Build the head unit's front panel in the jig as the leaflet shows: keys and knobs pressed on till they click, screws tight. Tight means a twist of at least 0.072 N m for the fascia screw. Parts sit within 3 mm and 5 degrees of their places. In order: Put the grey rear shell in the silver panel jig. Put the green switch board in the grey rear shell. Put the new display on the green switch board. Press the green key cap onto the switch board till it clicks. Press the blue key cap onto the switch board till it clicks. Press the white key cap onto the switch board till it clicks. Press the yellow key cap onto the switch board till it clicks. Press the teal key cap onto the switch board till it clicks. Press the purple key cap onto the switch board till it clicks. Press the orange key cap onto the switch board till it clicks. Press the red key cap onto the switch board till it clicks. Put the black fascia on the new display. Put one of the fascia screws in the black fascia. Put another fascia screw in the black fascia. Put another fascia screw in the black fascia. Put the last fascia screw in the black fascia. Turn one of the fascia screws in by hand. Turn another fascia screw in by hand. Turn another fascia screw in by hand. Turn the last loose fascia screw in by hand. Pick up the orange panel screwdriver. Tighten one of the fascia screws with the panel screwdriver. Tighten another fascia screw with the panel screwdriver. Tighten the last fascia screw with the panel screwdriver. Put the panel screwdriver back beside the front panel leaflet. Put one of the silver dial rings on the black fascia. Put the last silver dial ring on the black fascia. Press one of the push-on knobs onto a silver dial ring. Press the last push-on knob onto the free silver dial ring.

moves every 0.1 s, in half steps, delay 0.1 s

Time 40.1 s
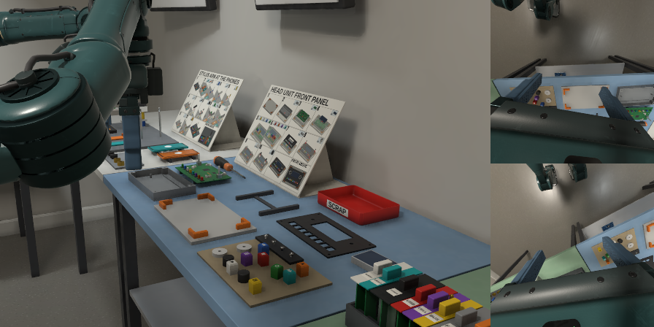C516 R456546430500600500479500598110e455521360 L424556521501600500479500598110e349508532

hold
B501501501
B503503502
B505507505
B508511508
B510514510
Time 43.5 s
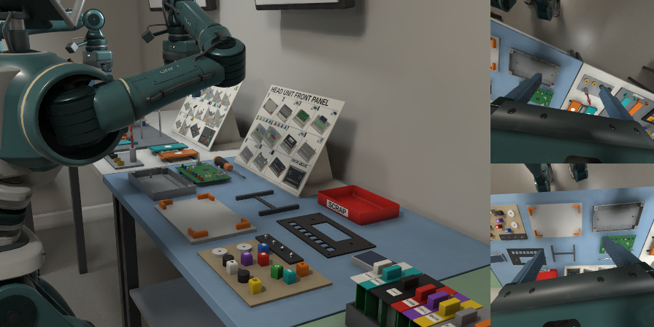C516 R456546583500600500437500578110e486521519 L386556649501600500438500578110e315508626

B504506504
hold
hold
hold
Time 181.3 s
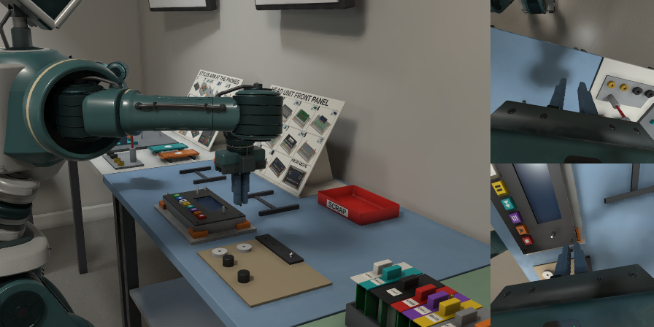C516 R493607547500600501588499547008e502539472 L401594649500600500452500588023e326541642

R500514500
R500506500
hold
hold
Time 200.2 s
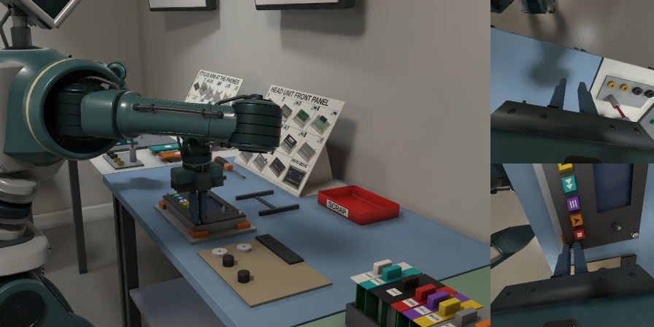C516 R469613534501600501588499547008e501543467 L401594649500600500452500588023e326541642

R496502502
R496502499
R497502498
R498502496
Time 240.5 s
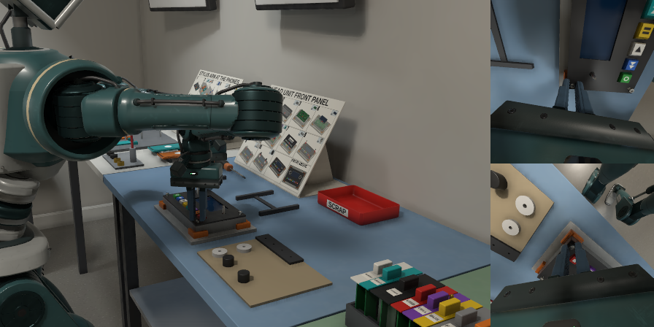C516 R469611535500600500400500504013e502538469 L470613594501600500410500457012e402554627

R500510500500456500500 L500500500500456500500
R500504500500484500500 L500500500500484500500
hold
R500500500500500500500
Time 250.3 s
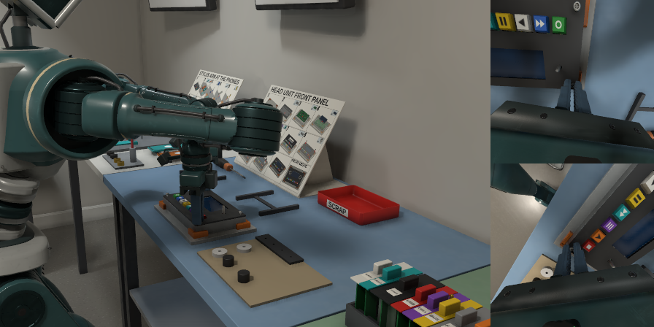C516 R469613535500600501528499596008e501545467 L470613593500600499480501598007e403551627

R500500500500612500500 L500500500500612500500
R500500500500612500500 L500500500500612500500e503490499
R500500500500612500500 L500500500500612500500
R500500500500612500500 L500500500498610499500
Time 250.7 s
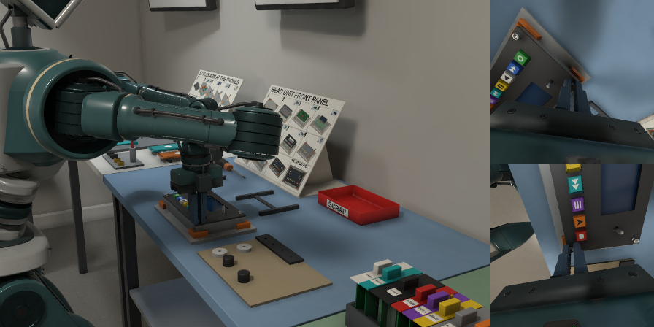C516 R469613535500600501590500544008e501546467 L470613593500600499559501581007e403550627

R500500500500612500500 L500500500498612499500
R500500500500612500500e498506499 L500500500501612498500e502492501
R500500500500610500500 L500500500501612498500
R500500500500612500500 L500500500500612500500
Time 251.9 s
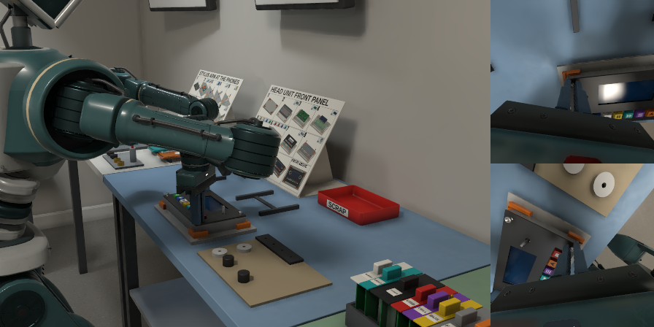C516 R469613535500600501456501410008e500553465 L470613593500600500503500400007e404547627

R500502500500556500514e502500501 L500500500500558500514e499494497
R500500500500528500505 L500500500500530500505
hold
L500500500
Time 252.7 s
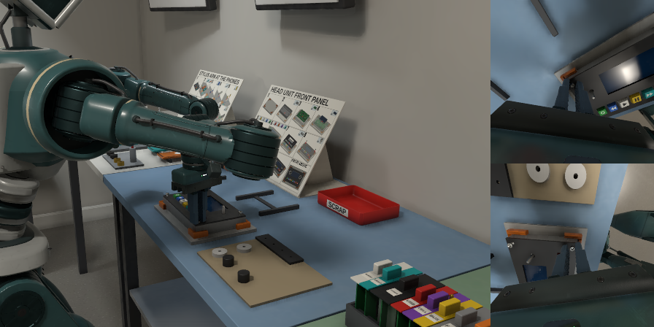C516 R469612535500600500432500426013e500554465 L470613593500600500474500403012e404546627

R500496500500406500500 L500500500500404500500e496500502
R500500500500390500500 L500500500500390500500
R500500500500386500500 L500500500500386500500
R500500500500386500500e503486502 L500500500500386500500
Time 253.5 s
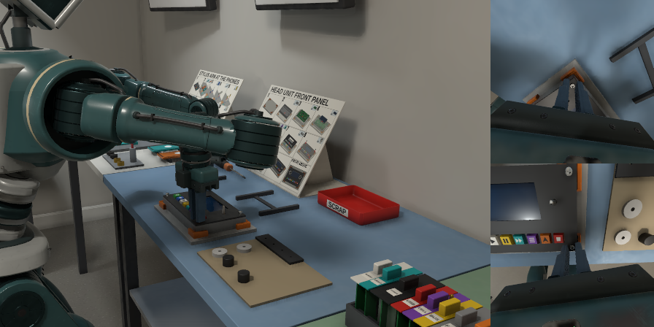C516 R469612535501600500571500429013e500549466 L470613593500600500596500471012e403547627

R500500500502386501500e502486501 L500500500500386500500e498506499
R500500500502388501500 L500500500499388502500
R500498500500386500500 L500500500500386500500e500502500
R500500500500386500500 L500500500500386500500
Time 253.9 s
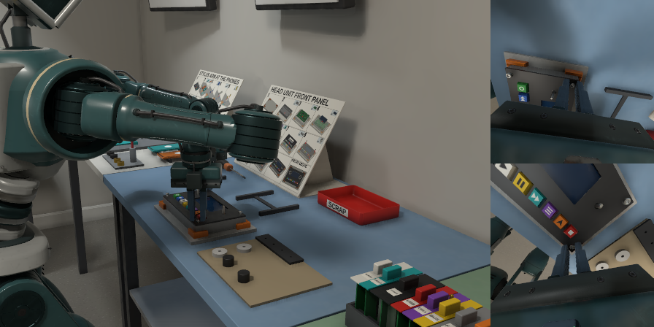C516 R469612535500600500600500506013e501547466 L470613593500600499585501552012e403549627

R500500500500388500500 L500500500500388500500
R500500500500388500500 L500500500500386500500e500504500
R500500500500386500500 L500500500500386500500
R500500500499386502500e502484504 L500500500500388500500
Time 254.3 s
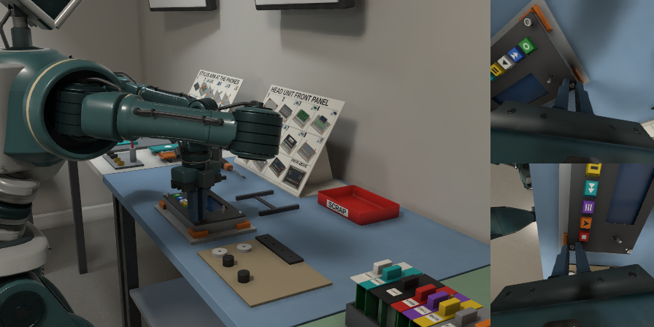C516 R469612535501600501562499578013e501546467 L470613593501600500518500598012e403550627

R500500500499388502500 L500500500499388502500
R501498503502386501500 L500500500499386502500
R500500500502388501500 L500502500500388500500e501508498
R500500500500388500500 L500500500500388500500
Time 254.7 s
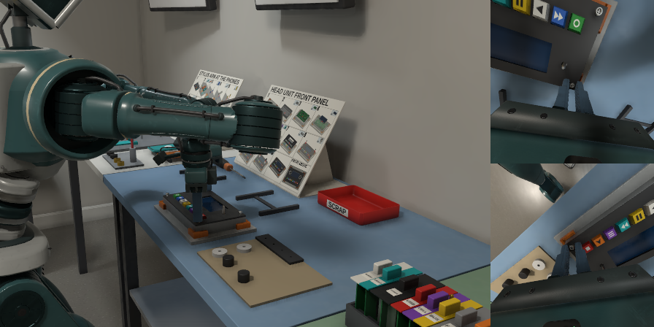C516 R469611535500600501483499599013e501544467 L470613593500600499439501579012e403552627

R500500500500386500500 L500500500500386500500
R500500500500386500500e502488504 L500500500500386500500e501504498
R500500500500386500500 L500500500500386500500
R500500500500386500500 L500500500500386500500
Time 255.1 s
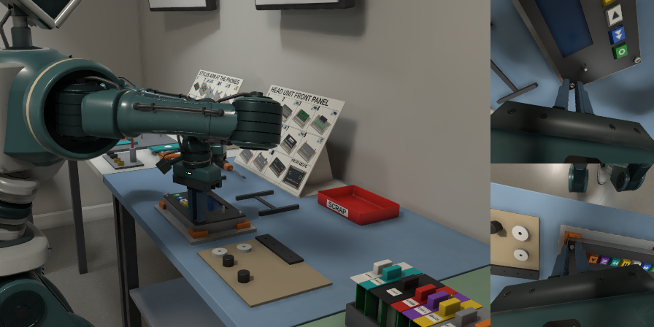C516 R469611535500600501415500553013e501542468 L470613594501600500400501507012e402553627

R500502500500390500500 L500502500500390500500
R500506500500402500500e501492506 L500500500500402500500e501504498
R500512500500422500500 L500500500500422500500
R500510500500454500500 L500500500500454500500
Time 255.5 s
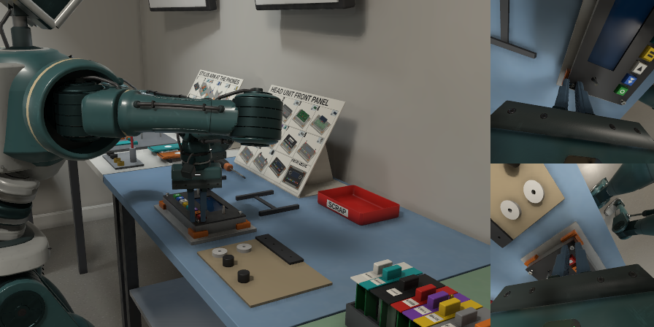C516 R469612535500600501402500480013e502540468 L470613594501600500423501437012e402555627

hold
R500500500500498500500 L500500500500498500500
hold
R500500500500500500487 L500500500500500500487
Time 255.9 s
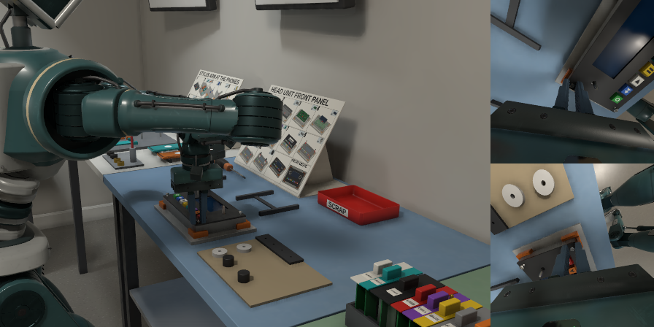C516 R469613535500600500405500467013e502540469 L470613594501600500432500427012e402555627

hold
hold
hold
R500500500500506500500 L500500500500506500500
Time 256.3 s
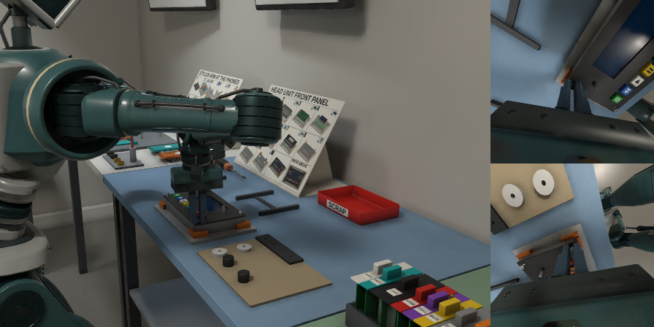C516 R469613535500600500405500467008e502540469 L470613594501600500432500427008e402555627

R500500500500534500500 L500500500500534500500
R500500500500566500500 L500500500500566500500
R500500500500590500500 L500500500500590500500
R500500500500604500500e498506499 L500500500500604500500e501488503
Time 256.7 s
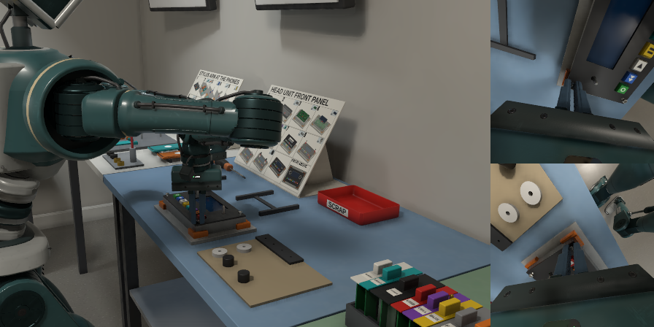C516 R469613535500600501400500500008e502541469 L470613594501600500412501453008e402555627

R500500500500610500500 L500500500500610500500
R500500500500612500500 L500500500500612500500
R500500500500612500500 L500500500500612500500e502488501
R500500500500610500500 L500500500500610500500
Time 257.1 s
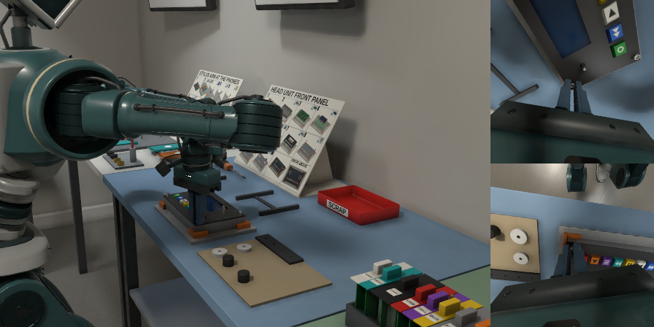C516 R469613535500600501432500573008e501543468 L470613594501600500405501532008e402553627

R500500500500612500500 L500500500500612500500
R500500500500612500500e499504502 L500500500498612499500
R500500500500612500500 L500500500498612499500e502492501
R500500500500612500500 L500500500500612500500
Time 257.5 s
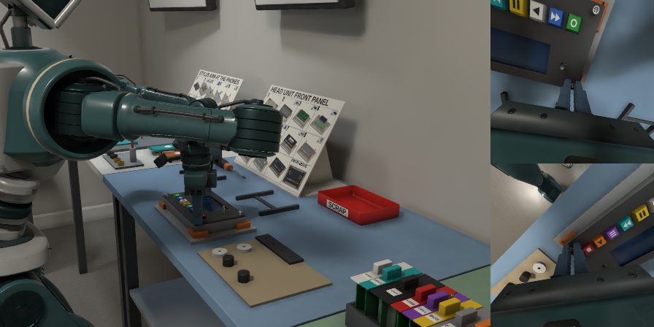C516 R469613535500600501507499600008e501545467 L470613593501600499460501592008e402552627

R500500500500612500500 L500500500500612500500
R500502500500612500500 L500500500500612500500e503490499
R500502500500612500500 L500500500500614500500
R500502500500612500500 L500500500500612500500
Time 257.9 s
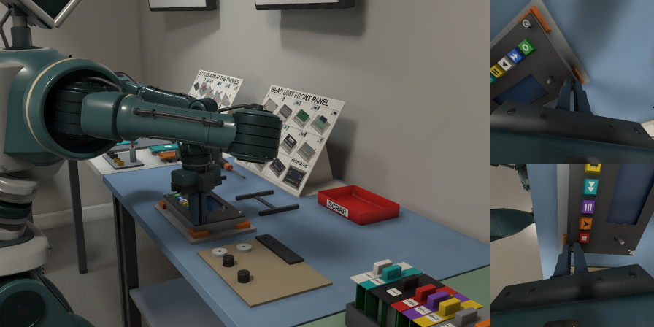C516 R469613535500600501578499562008e501547467 L470613593500600499540501592008e403550627

R500502500500614500500 L500500500500612500500
R500502500500614500500e500506500 L500500500500612500500e500490500
R500502500500610500500 L500500500498612499500
R500502500500610500500 L500500500498612499500
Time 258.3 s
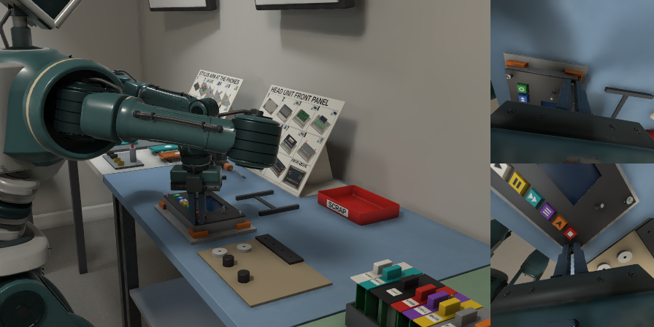C516 R469613535500600501599500483008e500549466 L470613593500600500595500532008e403549627

R502502501500612500500 L500500500500612500500
R502502501500612500500 L500500500500612500500e504494498
R502502501500612500500 L500500500500612500500
R500502500500612500500 L500500500500612500500
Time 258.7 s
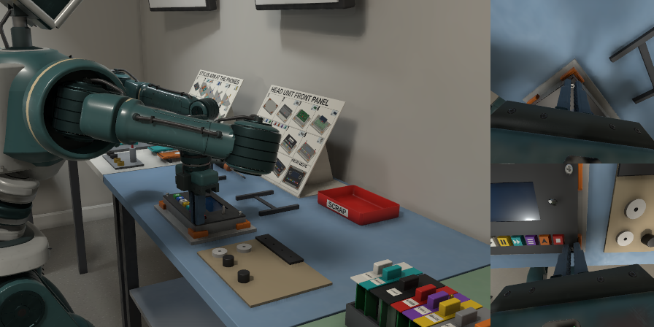C516 R469613535500600501555501416008e500552466 L470613594500600500587500452007e404548627

R501502498500612500500e498506499 L500500500500612500500e500492500
R501502498498612499500 L500500500498610499500
R501502498498612499500 L500500500498612499500
R500502500500608500500 L500500500500608500500e500496500
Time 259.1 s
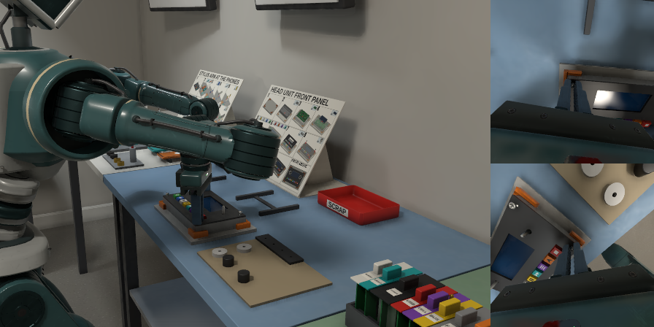C516 R469613535500600501475501403008e500554465 L470613593500600500524500403007e404547627

R500502500500584500500 L500500500500586500500
R500502500500556500515 L500500500500556500514
R500502500500528500505 L500500500500528500505
R500502500500510500500
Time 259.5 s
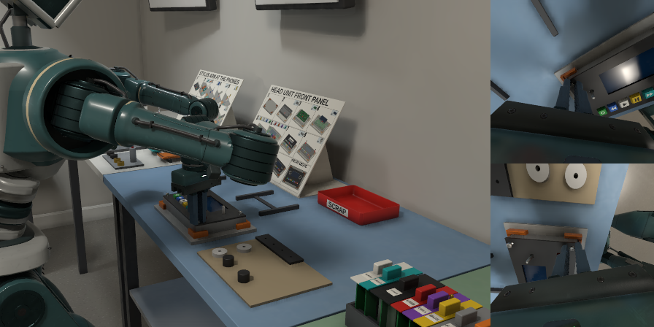C516 R469613535500600501428501431017e499556465 L470613593500600500469500405014e404546627

hold
hold
hold
R500496500500498500500 L500494500500498500500
R503490499500492500505 L499488502500492500505
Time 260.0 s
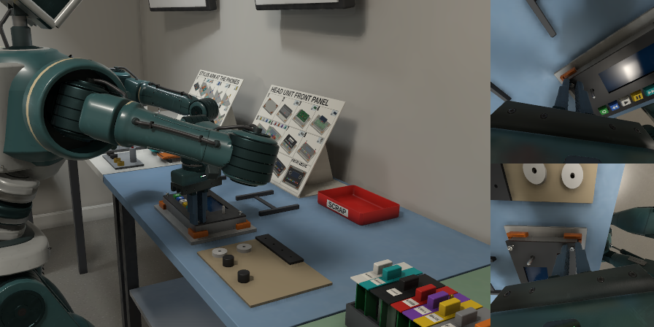C516 R469613535500600501427501432013e499556465 L470613593500600500468500405012e404546627

R506484502500470500500 L494484501500468500500
R511484502500446500500 L488484499500442500500e492486509
R515488503500422500500e504482498 L484488499500420500500
R519492503500408500500e503480499 L482494498500406500500
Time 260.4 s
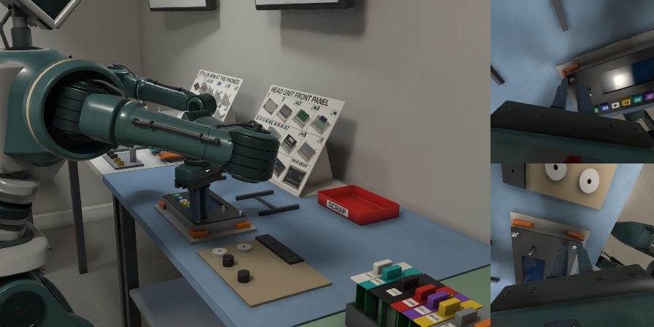C516 R470610535500600501449501414018e499554465 L468610593500600500497500400017e403545628

R519494503500402500500e502482497 L481496497500398500500
R519496503500400500500 L479498498500396500500
R519496503500402500500 L481496499502398501500
R519496503500402500500 L482496498501398503500
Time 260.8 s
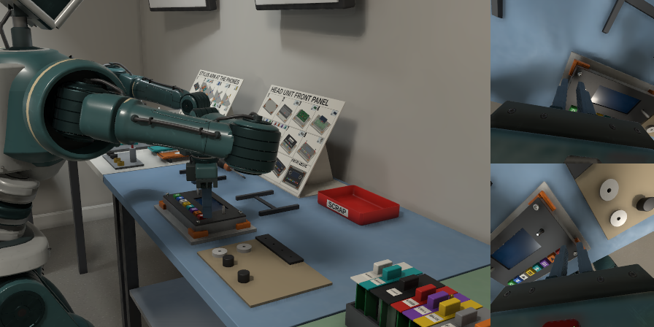C516 R475609536500600501519501402018e500551464 L464609593500600500566500425017e400544630

R521494502500400500500 L482496498500396500500
R521494502500400500500 L481496499500396500500e486500510
R519496503500400500500 L479494498500396500500e486496510
R519496503500400500500 L479494498500398500500e486496510
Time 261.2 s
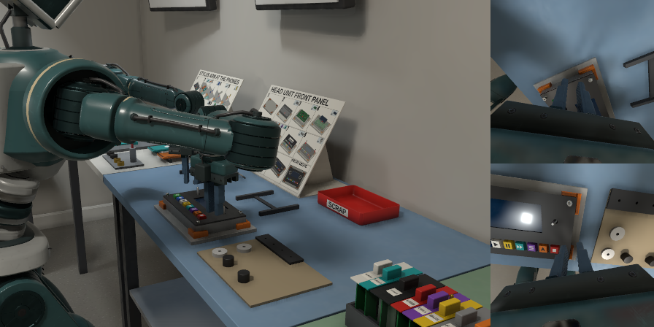C516 R479608536500600501580500440018e500549463 L460608593500600500600500492017e397545632

R519496503502400501500 L481496497500396500500
R518496505503400499500e501488496 L482496498502396501500
R516498508501402498500e502488504 L483498496502398501500
R515498510500400500500e503492507 L483498493500398500500
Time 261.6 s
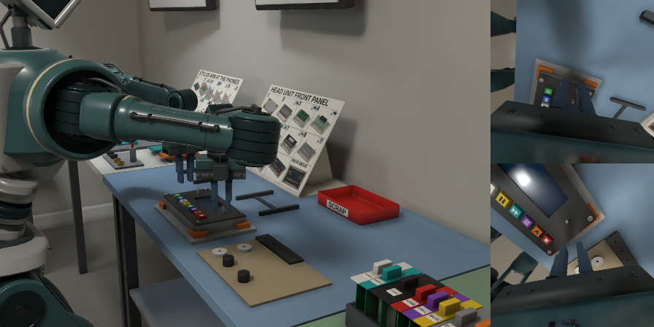C516 R483607537500600501600500510018e500547463 L456607592500600501577500563017e395544634

R513500513500400500500e503494509 L483500489498396499500
R513500513500400500500 L487500487500396500500
R513502513500402500500 L488502485500398500500
R513502513500402500500 L487502484500398500500
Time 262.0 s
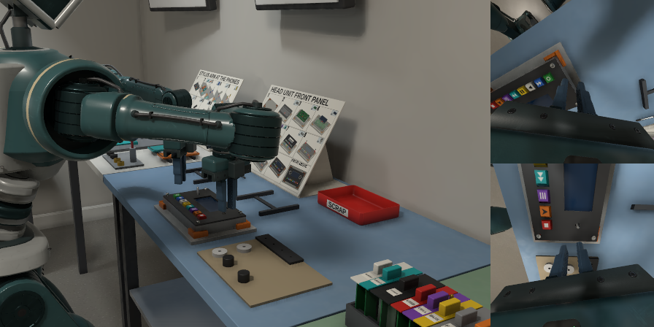C516 R486607540500600501567499574018e501546465 L453607590500600500512500599017e393546635

R512502515501400498500 L486502486500396500500e497508501
R512500515501402498500 L488500485500398500500e496506502
R513500513500402500500 L488502485500398500500e496506502
R513502513500400500500 L488502485500398500500e496508502
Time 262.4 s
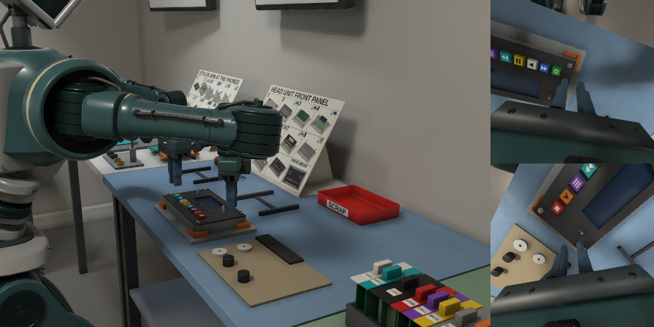C516 R489607543500600501500499600018e501545468 L450607586501600500440500580017e393548635

R513502513500402500500 L486502486500398500500e497510501
R513500513500402500500 L486502486500398500500e498512499
R513500513500400500500 L487500484500396500500e498512499
R511502512500406500500 L488500485500402500500e498514499
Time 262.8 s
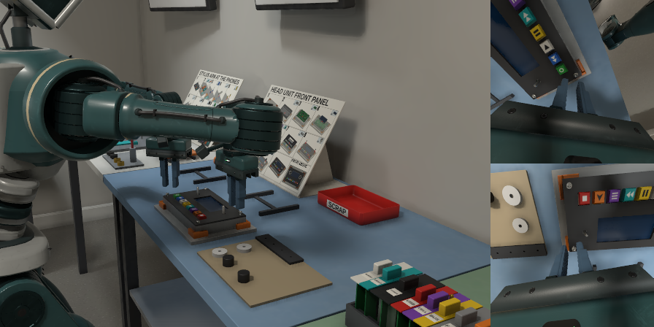C516 R491607546500600501433499574018e502545471 L447608583500600501401500516017e392550635

R509502511500428500500 L491502489500426500500e497510501
R506500506500452500500 L494502494500450500500
R502500504501476498500 L497500498500474500500
R502500501500490500500 L498500499500490500500
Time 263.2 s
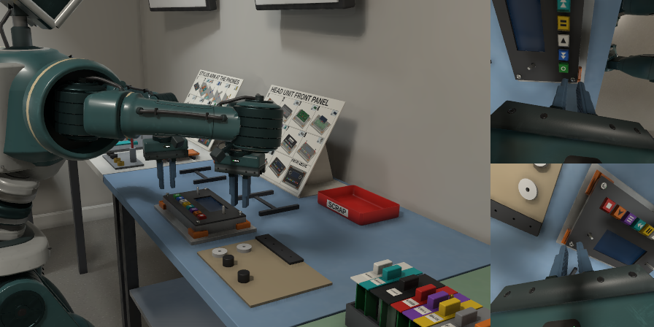C516 R493608548500600500406500535018e502544473 L445608581500600500405501468017e392552635

R500500500500498500500
hold
hold
hold
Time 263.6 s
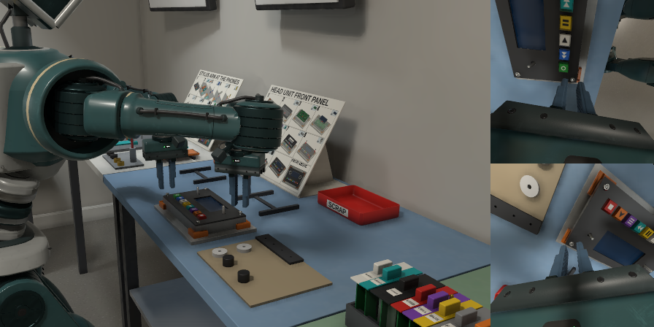C516 R493608548500600501406500534018e502544473 L445608581500600500406501466017e392552635

hold
R500502500500488500496 L501504498500490500496
R501506498500474500500 L502510497498482499500
R499510497500462500500 L503518495498480499500
R499514497500458500500 L502522497500484500500
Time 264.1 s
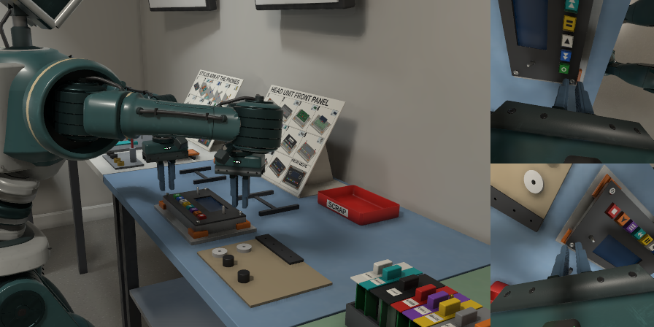C516 R493609548500600501402500521014e502544473 L446609581501600500409501458013e392553634

R499516497500470500500 L499520497
R501516498500488500500 L500512500500498500500
R500512500 L500506500
R499510502500500500486 L500502500500500500486
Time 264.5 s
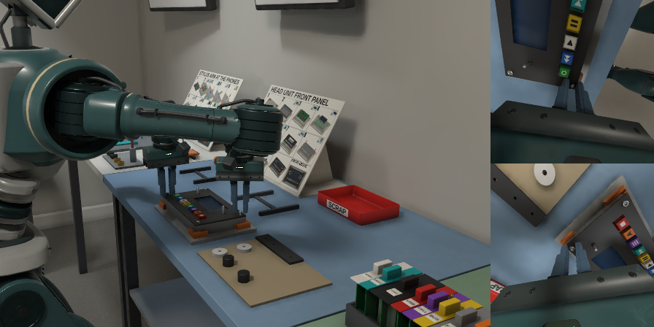C516 R493612547500600501400500504014e502545473 L446613580501600500412500453013e392556634

hold
hold
hold
hold
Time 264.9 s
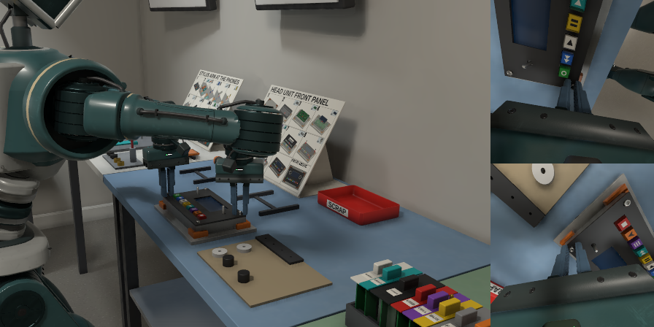C516 R493613548500600501400500504014e502546473 L446613580500600500412500453008e392556634

hold
hold
hold
R500500500500504500500 L500500500500504500500
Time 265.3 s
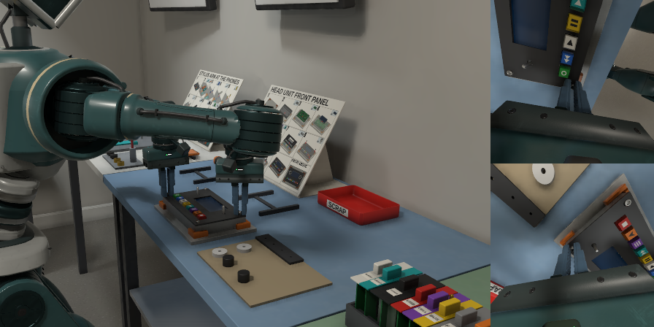C516 R493613548500600501400500504008e502546473 L446613580500600500412500453008e392556634

R500500500500532500500 L500500500500532500500
R500500500500566500500 L500500500500566500500
R500500500500592500500e500498500 L500500500498592499500e503482502
R500500500500604500500 L500500500498604499500
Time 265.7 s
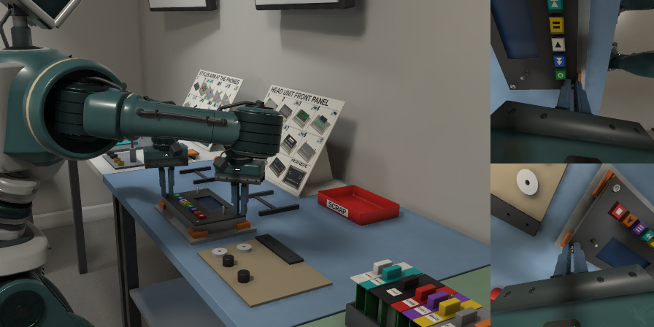C516 R493613548500600501407500536008e502547473 L446613580500600500401500484008e392555634

R500500500500610500500 L500500500500612500500
R500500500500610500500 L500500500501610498500
R500500500500612500500 L501500498499610497500
R500500500500612500500 L501500498498612499500e506482499
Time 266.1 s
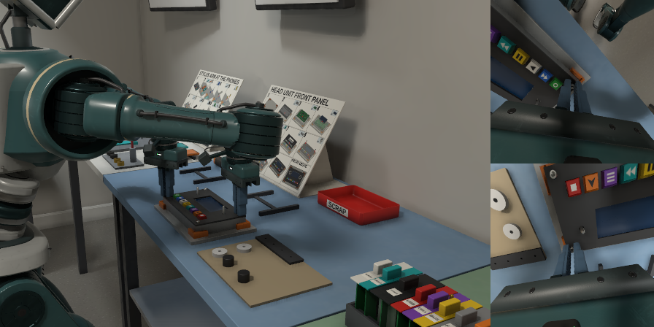C516 R493613548500600501462499593008e502547473 L445613581501600500421501561008e393552634

R500500500500610500500 L503500499500612500500
R500500500500610500500 L503500499500612500500
R500500500500612500500 L503500499498612499500
R500500500500612500500e500500500 L501500498499610497500e503486499
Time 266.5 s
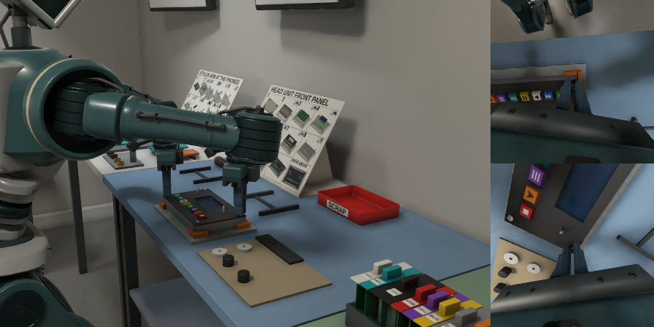C516 R493613548500600501543499590008e501549472 L445613581500600499492501600008e393549634

R498500499500612500500 L501500498499610497500
R498500499500612500500 L501498498500614500500
R498500499500612500500 L501498498500612500500
R498500499500612500500 L501498498498612499500e502486501
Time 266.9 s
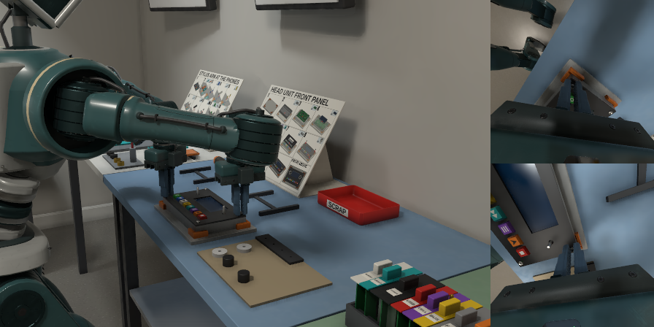C516 R493613548500600501595499530008e501550472 L445613581500600499568501574008e394546634

R498500499500612500500 L501498498498612499500
R498500499500612500500 L501500498501612498500
R498500499500612500500e500500500 L501498498499612497500
R498500499500612500500 L501498498498612499500
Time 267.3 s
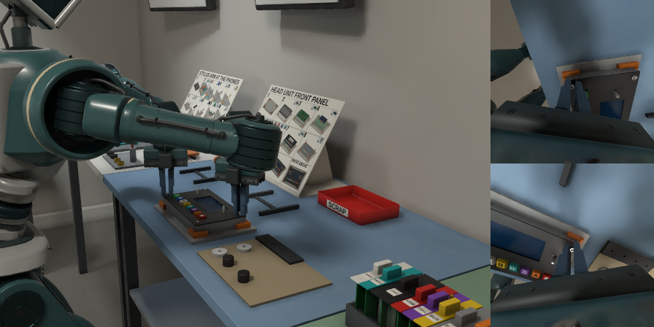C516 R493613548501600501586500449008e501552472 L446613581500600500600500500008e395544634

R498500499500612500500 L501498498498612499500e504490498
R500500500500612500500 L501498498501612498500
R500500500500610500500 L500498500501612498500
R500500500500612500500 L500498500498612499500e500490500
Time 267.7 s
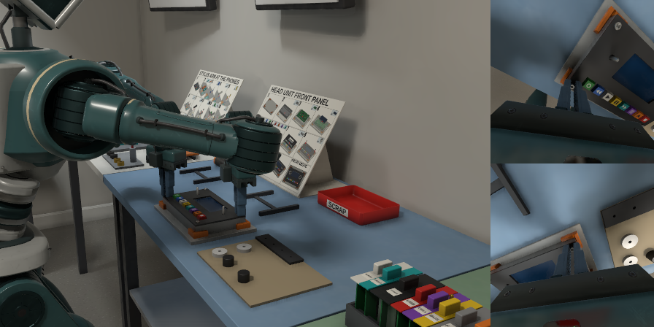C516 R493613547501600501521500402008e501553472 L446613581500600500567500426008e395542634

R499500502500612500500 L500498500498612499500
R499500502500612500500 L500498500500612500500
R500500500500610500500 L500498500500610500500
R500500500500606500500 L500498500498606499500e503488499
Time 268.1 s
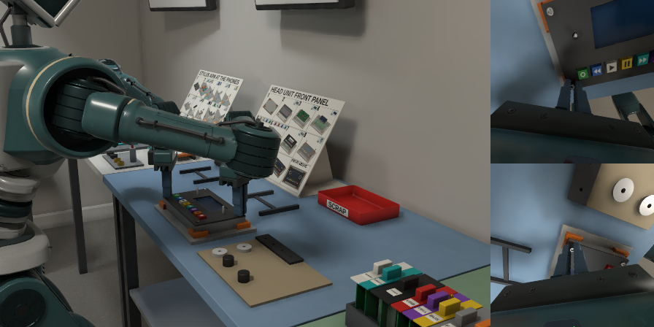C516 R493613548500600500442501419008e500555472 L446613581500600500491500400008e395541634

R500500500500586500500e501502498 L500500500498586499500
R500500500500556500514 L500498500500556500515
R500500500500528500505 L500498500500528500505
hold
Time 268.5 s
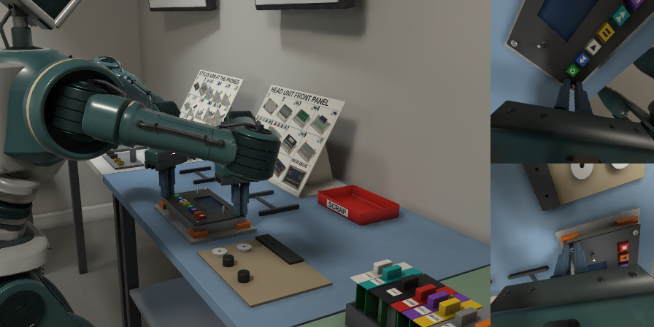C516 R493613548500600500408500461012e500556472 L446613580500600500440500420015e396539634

hold
R500500500500498500500 L500500500500498500500
R500500500500486500500 L500494500500486500500
R500500500500468500500 L500488500500468500500
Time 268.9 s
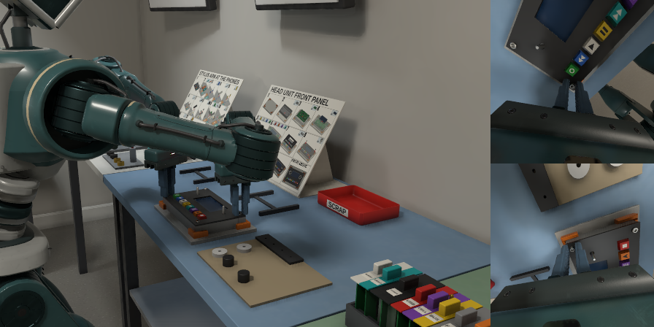C516 R493613548500600500408500461013e500556472 L446613580500600500440500420013e396539634

R500500500500436500500 L500490500500434500500
R500500500500406500500 L500496500500404500500
R500498500500390500500 L499500502502392501500
R500498500502386501500 L499500502502388501500e500504500
